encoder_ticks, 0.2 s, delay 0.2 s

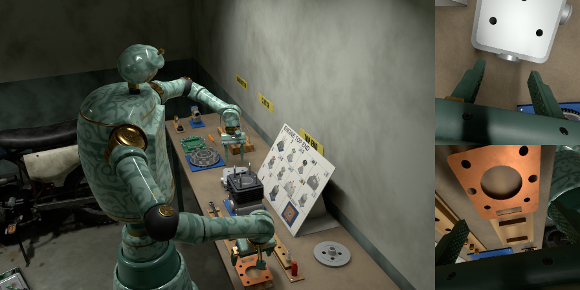R joints 64 64 -78 88 -102 83 65, 433 -337 66, -12 40 -91, -95 -30 -1, 110. L joints 69 70 -87 110 -115 73 109, 403 307 79, 2 -26 -96, -100 -3 -1, 58. Torso joints 354. Base. Camera 380 -1330 976, -3 89 -45, 100 0 -6
2772,2776,1159,3054,888,2995,2789,110,2836,2843,1062,3298,739,2882,3285,58,354,0,0,2048

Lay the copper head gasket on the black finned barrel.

2775,2766,1128,3019,915,2967,2778,110,2835,2843,1062,3297,739,2881,3285,58,354,0,0,2048
